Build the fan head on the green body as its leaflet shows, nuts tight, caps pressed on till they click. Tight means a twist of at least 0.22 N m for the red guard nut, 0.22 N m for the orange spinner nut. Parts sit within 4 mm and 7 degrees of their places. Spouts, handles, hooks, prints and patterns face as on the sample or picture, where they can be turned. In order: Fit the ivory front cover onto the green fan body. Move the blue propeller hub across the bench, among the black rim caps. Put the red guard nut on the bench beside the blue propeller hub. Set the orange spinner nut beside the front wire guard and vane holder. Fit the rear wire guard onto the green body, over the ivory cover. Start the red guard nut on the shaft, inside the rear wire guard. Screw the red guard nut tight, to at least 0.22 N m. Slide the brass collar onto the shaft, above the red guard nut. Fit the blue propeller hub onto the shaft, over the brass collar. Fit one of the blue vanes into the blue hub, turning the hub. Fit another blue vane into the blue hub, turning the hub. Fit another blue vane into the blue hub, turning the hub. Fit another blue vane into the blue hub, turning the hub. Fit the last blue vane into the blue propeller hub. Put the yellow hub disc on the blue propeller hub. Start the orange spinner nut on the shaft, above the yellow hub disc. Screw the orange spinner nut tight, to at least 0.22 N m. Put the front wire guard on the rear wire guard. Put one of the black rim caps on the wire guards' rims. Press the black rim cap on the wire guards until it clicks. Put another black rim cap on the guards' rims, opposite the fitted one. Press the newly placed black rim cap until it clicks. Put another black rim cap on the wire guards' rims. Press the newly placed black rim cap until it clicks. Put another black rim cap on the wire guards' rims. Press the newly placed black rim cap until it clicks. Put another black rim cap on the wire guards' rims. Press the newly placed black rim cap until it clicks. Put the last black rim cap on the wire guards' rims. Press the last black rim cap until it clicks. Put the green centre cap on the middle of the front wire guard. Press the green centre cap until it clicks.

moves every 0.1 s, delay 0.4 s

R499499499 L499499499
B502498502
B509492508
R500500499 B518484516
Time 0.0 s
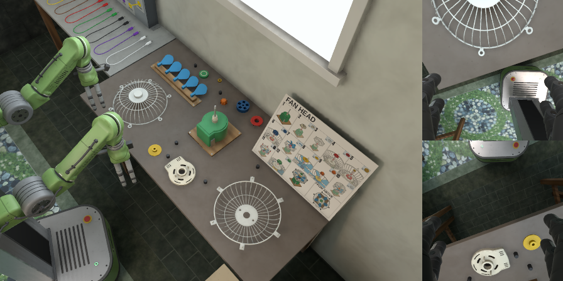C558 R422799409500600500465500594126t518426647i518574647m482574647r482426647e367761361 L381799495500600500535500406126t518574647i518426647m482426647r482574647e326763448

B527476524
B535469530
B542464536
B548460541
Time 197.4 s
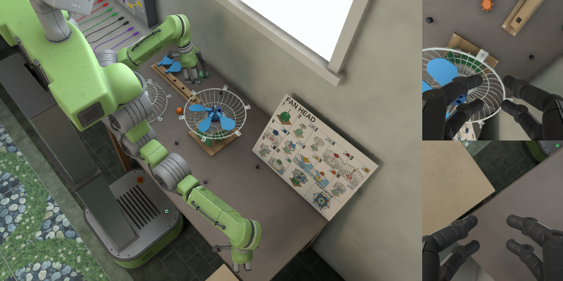C558 R526816331500600501488499599036t519474647i518526646m482526647r482474647e471763383 L486783506529596494518501598025t518520647i518480646m482480647r482520647e401760494

L467519549502475499500
L467521549502476498500
L468524548502477497500
L469528547502478497500
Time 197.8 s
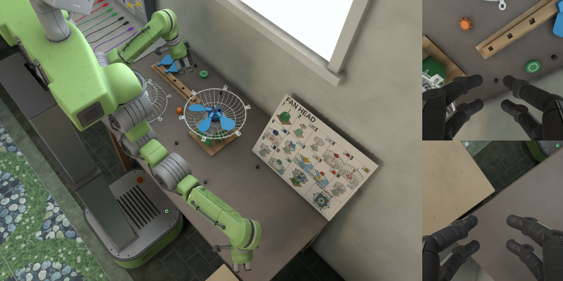C558 R526816331500600501488499599036t519474647i518526646m482526647r482474647e471763383 L473789527528596506482500598025t518520647i518480646m482480647r482520647e392764495

L472534543502481497500
L476540536502485497500
L483539524501490498500
L492532511501495499500
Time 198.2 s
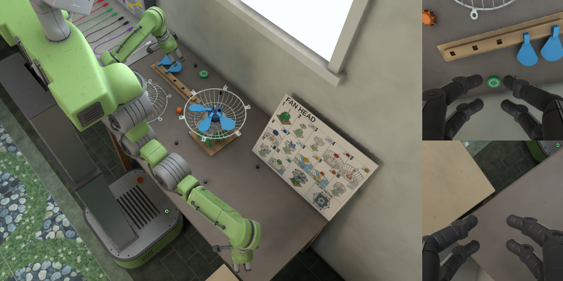C558 R526816331500600501488499599036t519474647i518526646m482526647r482474647e471763383 L461799547527595516450499587025t518520647i518480646m482480647r482520647e386771495

L497521503
Le501526501
hold
Le503522503
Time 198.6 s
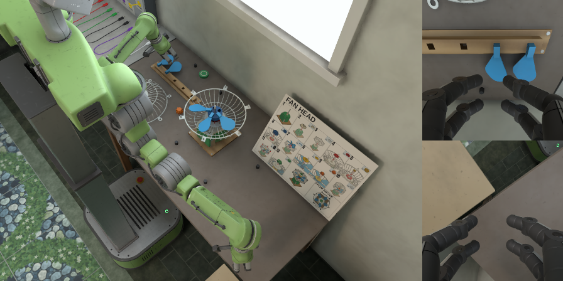C558 R526816331500600501488499599036t519474647i518526646m482526647r482474647e471763383 L453814560527594522435501576025t518520647i518480646m482480647r482520647e383777494

L499500500
hold
hold
L500501500
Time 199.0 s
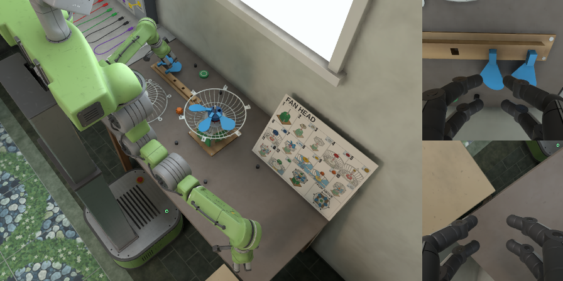C558 R526816331500600501488499599036t519474647i518526646m482526647r482474647e471763383 L452817560527594523434500575025t518520647i518480646m482480647r482520647e382778494

hold
hold
Le503521503
Le503521503
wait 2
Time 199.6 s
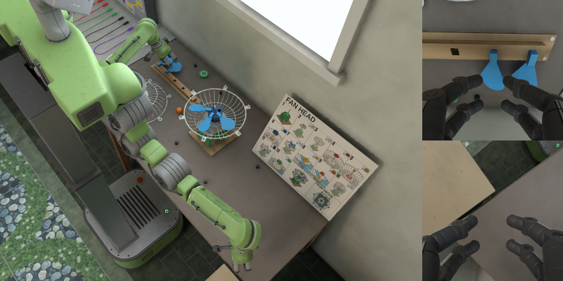C558 R526816331500600501488499599036t519474647i518526646m482526647r482474647e471763383 L453818560527594523434500575025t518520647i518480646m482480647r482520647e382778494

L498508500
L498518500500500499500
L498524500
L498523500
L498518500
L499513500
L499507500
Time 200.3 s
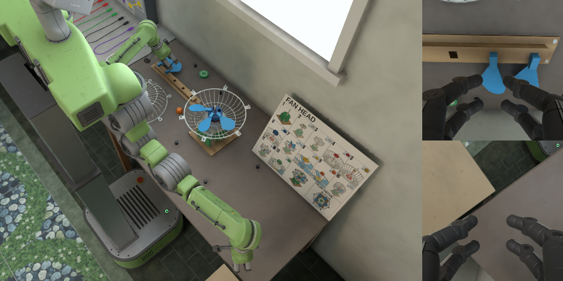C558 R526816331500600501488499599036t519474647i518526646m482526647r482474647e471763383 L453823560527593523434500576025t518520647i518480646m482480647r482520647e381780493

hold
hold
Lt500495500i500504501m500506500r500495500
hold
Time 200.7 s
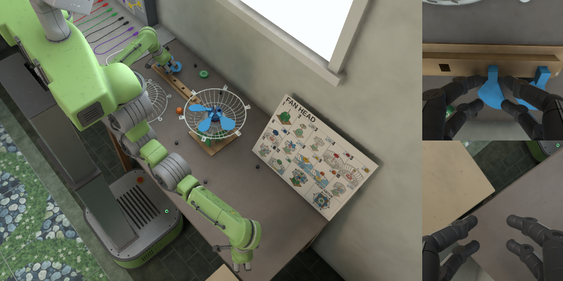C558 R526816331500600501488499599036t519474647i518526646m482526647r482474647e471763383 L452830560527593523434500575025t518520647i518480646m482480647r482520647e381782492

Lt500495500i500505500m500506500r500495500
Lt500495500i500506500m500506500r500495500
Lt500495500i500506500m500506500r500495500
Lt500495500i500506500m500506500r500495500
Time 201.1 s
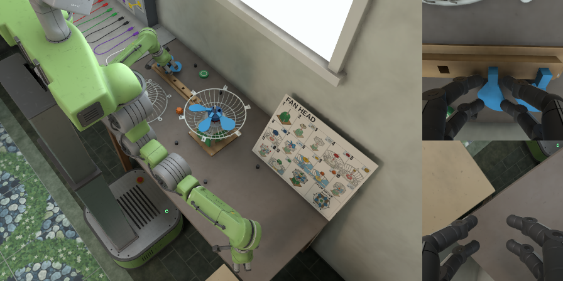C558 R526816331500600501488499599036t519474647i518526646m482526647r482474647e471763383 L453829560527593523434500576020t518516647i518481647m482484647r482516647e381782492

Lt501500500i500506500m500506500r500495500
Li500502500m500505500r500495500
Lt500498499i500503499m500502499
Lt500492497i500509496m500508496r500493496
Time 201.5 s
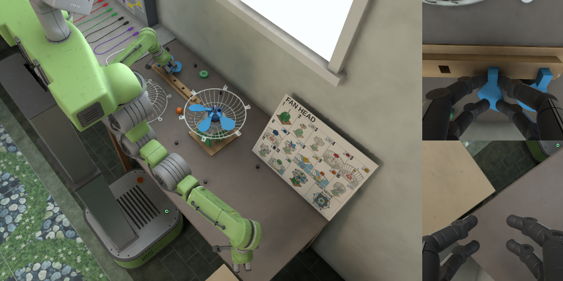C558 R526816331500600501488499599036t519474647i518526646m482526647r482474647e471763383 L452829560527593523434501575010t518512647i518486647m482491647r482511647e381782492

Lt500487495i500516493m500515492r500486492
Lt500484493i500521490m500520489r500482490
hold
hold
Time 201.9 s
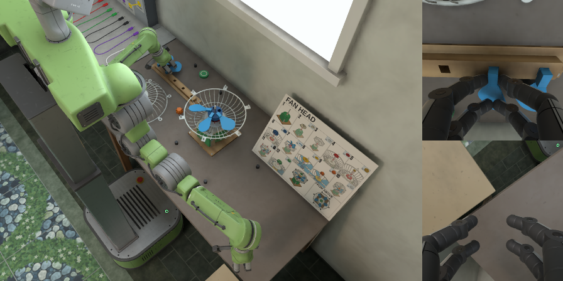C558 R526816331500600501488499599036t519474647i518526646m482526647r482474647e471763383 L452829560527593523434500575009t519512647i518487647m482494647r482507647e381782492

L499496500m500518490
L499490500
L499482500t500488495i500518492m500515492r500485493
L500477499t500492497i500512496m500510496r500491496
L505467493499500499500t500494497i500510496m500508496r500493497
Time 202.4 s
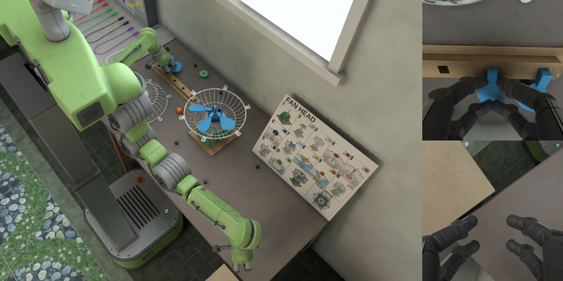C558 R526816331500600501488499599036t519474647i518526646m482526647r482474647e471763383 L452830560527593523434500575007t518510647i518488647m482496646r482506646e381782492

L512459485499501498500t500493497
L522455475499503497500t500492497i500511496m500509496
L529457466499504496500t500491496i500513495m500511495r500490495
L534461459499505495500t500489495i500515493m500513493r500488494
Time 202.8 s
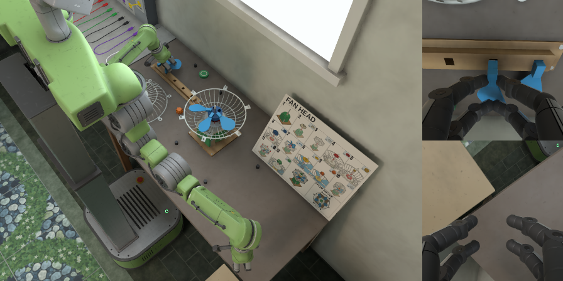C558 R526816331500600501488499599036t519474647i518526646m482526647r482474647e471763383 L453822559527593523434500575007t518511647i518487647m482495646r482507646e381779493

Re500499500 L536466456499505494500t500488494i500517492m500515492r500486493e511495500
L537470454498506493500t500487494i500519491m500517491r500484492e512498500
L537474452498506493500t500486493i500521490m500518490r500482491e513497499
L537477450499506493500e513495497
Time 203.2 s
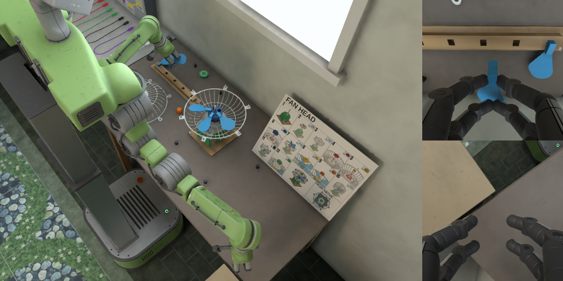C558 R526816331500600501488499599036t519474647i518526646m482526647r482474647e471763383 L463804548533592521437504578007t518511647i518488647m482495646r482507646e384773493

L537480449499506493500e514496496
L537483448499506493500t500486494e515497495
L537486447500507492500e517499493
L536489446500507492500
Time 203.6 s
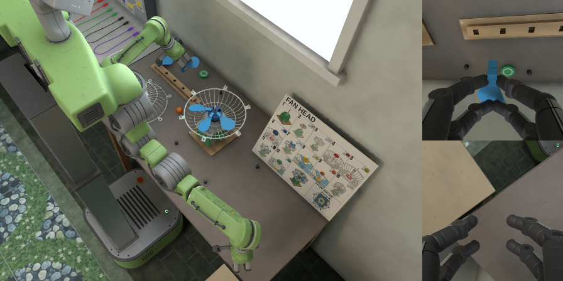C558 R526816331500600500488500599036t519474647i518526646m482526647r482474647e471762384 L479792528542589517444510582007t518510646i518488646m482496646r482506646e389772492

L535491445500507492500
L534495445500506492500
L532498446500506493500
L527501453500505494500
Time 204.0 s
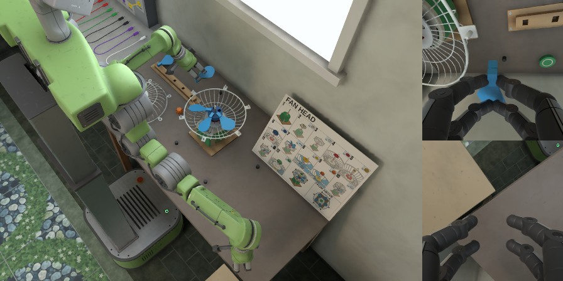C558 R526816331500600500488500599036t519474647i518526646m482526647r482474647e471763384 L494786506552584514453515587007t518510646i518488646m482496646r482506646e396771489

L520503463500504495500
L511507478
L504508491500501498500t500488495i501518492m500515492r500485493
L500506498t500489495i501516493m500513493r500487494
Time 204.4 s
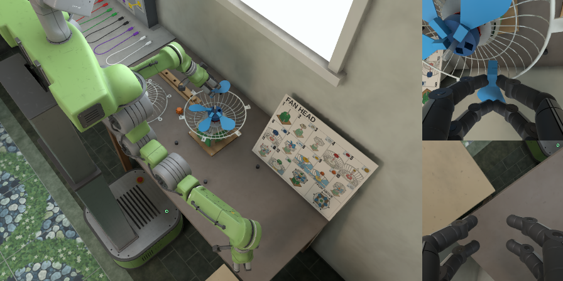C558 R526816331500600500488499599036t519474647i518526646m482526647r482474647e471763384 L509784484560579509462519590007t518510647i518488647m482496646r482506646e404771484

Lt500493497i501510496m500508496r500493497
Li501510496
Li501510496
L499500500i501510496
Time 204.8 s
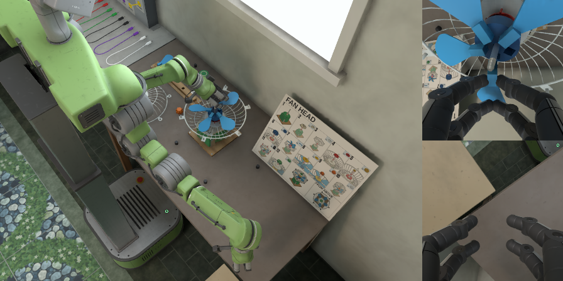C558 R526816331500600501488499599036t519474647i518526646m482526647r482474647e471763384 L513787475563577508465520591007t518510647i518488647m482496646r482506646e405772482

L498502500
L498504501
L497504501
L497503501
L496502501
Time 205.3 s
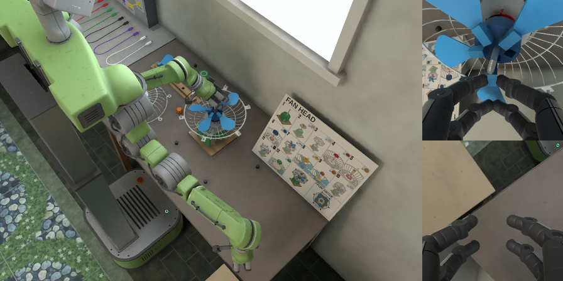C558 R526816331500600501488499599036t519474647i518526646m482526647r482474647e471763384 L513787475564577508465520591008t518511647i518487647m482495646r482507646e404772482

L496501501
L498500499504500502500
L500500495509500505500
L502500494511500508500
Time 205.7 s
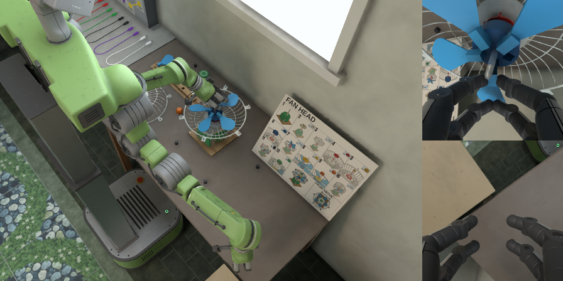C558 R526816331500600501488499599036t519474647i518526646m482526647r482474647e471763384 L513789476564577508465520591008t518511647i518487647m482495646r482507646e403773482

L504501495509500510500i501510496
L504501497506500511500i501510496
L503502500502500511500i501510496
L503502502498500510500i501510496
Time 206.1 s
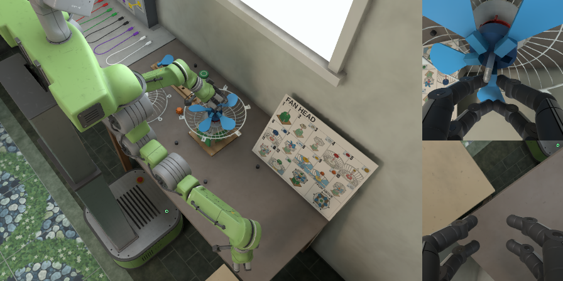C558 R526816331500600500488499599036t519474647i518526646m482526647r482474647e471763384 L513790475560579514464511593008t518511647i518487647m482495646r482507646e407771480

L502503502497500508500i501510496
L502504502497500506500i501511496
L501505501498500505500i501511496
L500505501498500504500i501510496
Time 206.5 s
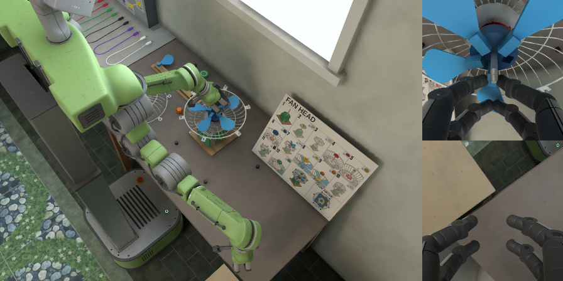C558 R526816331500600501488499599036t519474647i518526646m482526647r482474647e471763384 L514791474547586520464499593008t518511647i518487647m482495646r482507646e415765478

L500504501i501510496
Li501511496
L498500500i501511496
Li501510496
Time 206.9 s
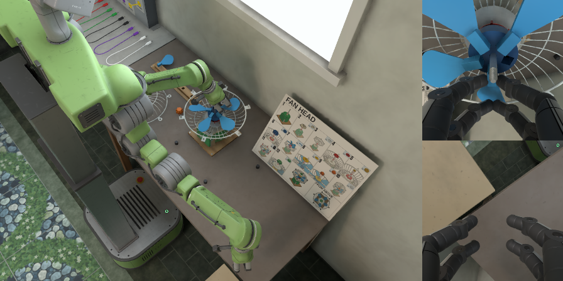C558 R526816331500600500488499599036t519474647i518526646m482526647r482474647e471763384 L515793475539590517464499593008t518511647i518487647m482495646r482507646e419762479

Li501510496
L499499500i502511496
Li502511496
Li502511496
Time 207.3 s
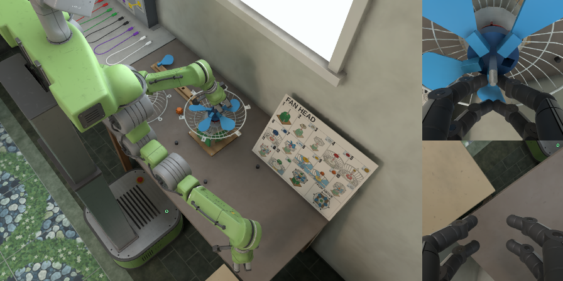C558 R526816331500600501488499599036t519474647i518526646m482526647r482474647e471763384 L516794475538591516464499593008t518511647i518487647m482495646r482507646e419762479

Li502510496
Li502510496
Li502511496
Li502511496
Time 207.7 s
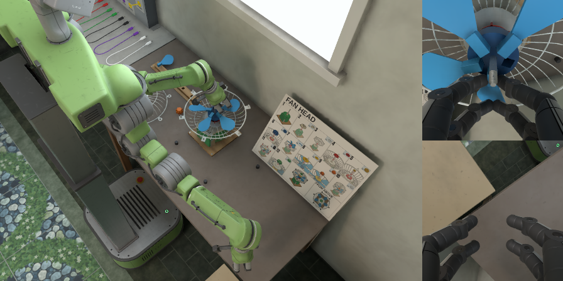C558 R526816331500600501488499599036t519474647i518526646m482526647r482474647e471763384 L516794475538591516464499593008t518511647i518487647m482495646r482507646e420762479

Li502511496
L499499499500502500500i502510496
L499499498500507500500i502510496
L500499496500515500500i502511496
L500499493500523500500i502511496
L500499491500529500500i502510496
L499499491500532500500i502511496m500509496r500492496
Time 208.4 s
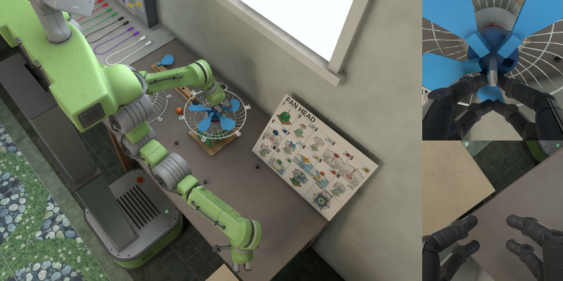C558 R526816331500600501488499599036t519474647i518526646m482526647r482474647e471763384 L516794474539591515466499594008t518511647i518487647m482495646r482507646e419762479

L498499490500533499500t500491496i502514495m500511495r500490495
L497499490499533500500t500490496i502516494m500513494r500488495
L496499490499532500500t500488495i502517493m500515493r500486494
L495499492500532500500t500487494i502519491m500516491r500484492
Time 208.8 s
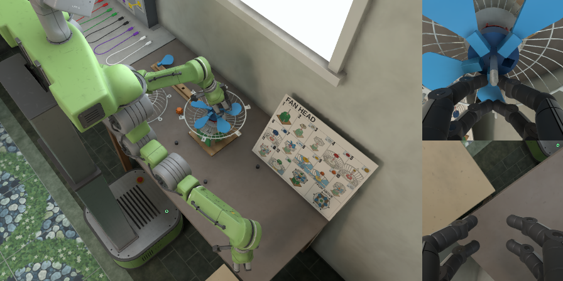C558 R526816331500600501488499599036t519474647i518526646m482526647r482474647e471763384 L516794471541591501499499600008t518511647i518487647m482495646r482507646e419764481

L494500492500531500500t500485493i502521490m500518490r500482491
L493499493500529500500i502521490
L494499494500524500500i502521490
L495499497500515500500i502521490
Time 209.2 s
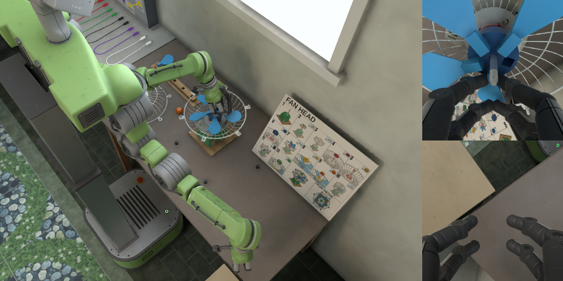C558 R526816331500600501488499599036t519474647i518526646m482526647r482474647e471763384 L515794466538591482544500590007t518510647i518488647m482496646r482507646e420764484

L497499499500507500500t500490495i502515494m500512494r500488494
Lt500493497i502510496m500507497r500493497
Li502510496
Li502510496
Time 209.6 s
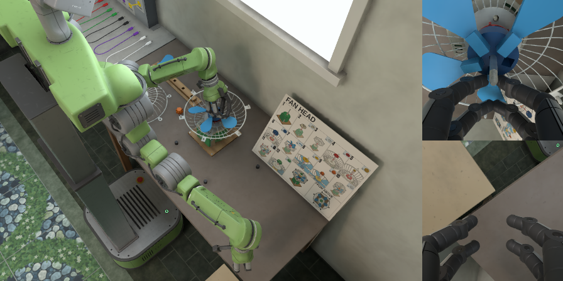C558 R526816331500600501488499599036t519474647i518526646m482526647r482474647e471763384 L513794463528591470574499567007t519510647i518488647m482496646r482506646e423762485

Li502510496
Lt500496498i501506498m500504498r500496498
Lt500499500i500501500m500501500r500499500
Lt500501500i500499500m500499500r500501500
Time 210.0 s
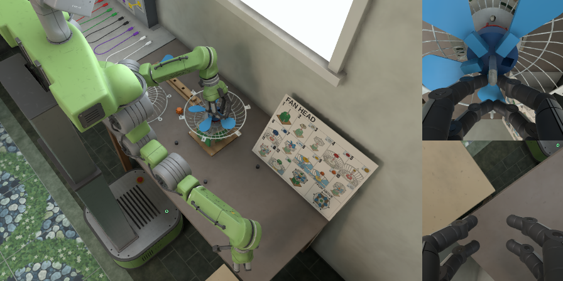C558 R526816331500600501488499599036t519474647i518526646m482526647r482474647e471763384 L513794463527591469576499565008t519511647i518487647m482495646r482507646e423762485

Lt500501500i500499500m500499500r500501500
Lt500502500i500498500m500498500r500502500
Lt500503500i500498500m500497500r500503500
Lt500507500i500494500m500489500r500508500
Lt500505499i500496499r500508500
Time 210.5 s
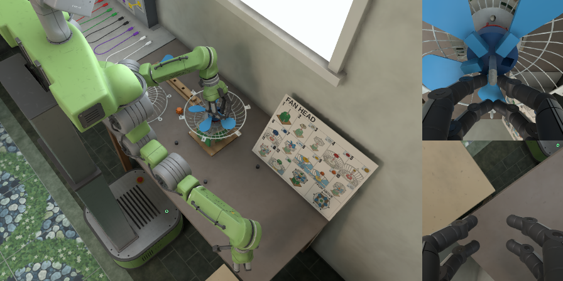C558 R526816331500600501488499599036t519474647i518526646m482526647r482474647e471763384 L513794463527591469576499565011t519512647i518486647m482494647r482508646e423762485

Li500498499m500492500
hold
L498497500r500502500
L498493500
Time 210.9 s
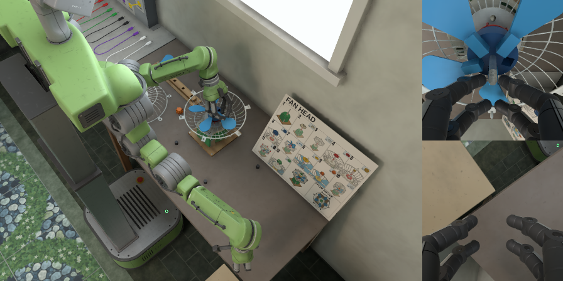C558 R526816331500600501488499599036t519474647i518526646m482526647r482474647e471763384 L513794463527591469576499565020t519517647i518482647m482487646r482514646e423762485

L499487500
L499482500
L498484500
L498491500
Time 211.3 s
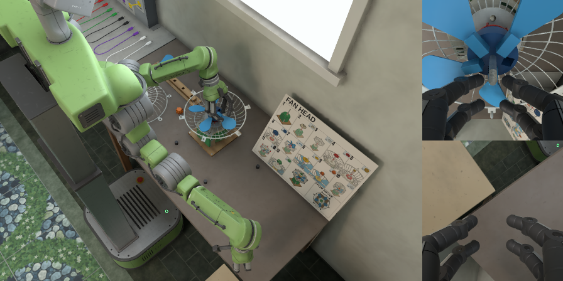C558 R526816331500600501488499599036t519474647i518526646m482526647r482474647e471763384 L513793463527591469576499565022t519519646i518481646m482482646r482518646e423762485

hold
hold
hold
R498498500 L499498500
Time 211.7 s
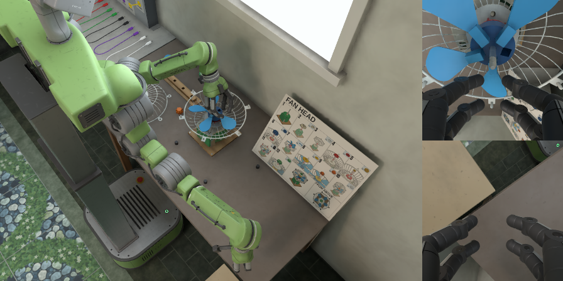C558 R526816331500600501488499599036t519474647i518526646m482526647r482474647e471763384 L513788463527591469576499565022t519519646i518481646m482482647r482519646e424759485

R498493500e500495500 L498493500e502496500
R499485500e500489500 L498485500e503490500
R499482500e500486500 L498483500e502487500
R499484500e500487500 L498484500e502486500
R498487501e500488500 L498487500e501488500
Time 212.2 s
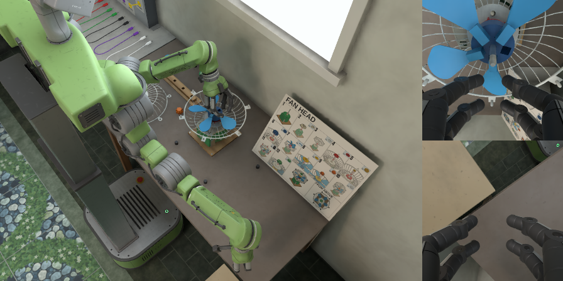C558 R526816331500600501488499599036t519474647i518526646m482526647r482474647e470762384 L513787463527591469576499565022t519519646i518481646m482482647r482519646e424758485

R499487500e500488500 L499487500e501487500
R499487500e500488500 L499487500e501487500
R499488500e500488500 L499488500e501488500
R498488500e500488500 L498487500e501488500
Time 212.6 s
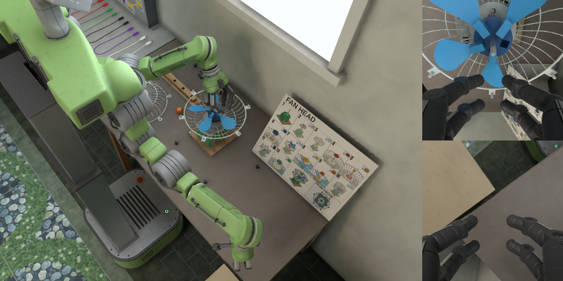C558 R526809331500600500488500599036t519474647i518526646m482526647r482474647e471757384 L513781463527591469576499565022t519519646i518481646m482482647r482519646e425753485

R498488500e500489500 L498488500e501488500
R498488500e500489500 L498488500e501489500
R499489501e500490500 L498490500e501489500
R499488501e500489500 L499488500e501488500
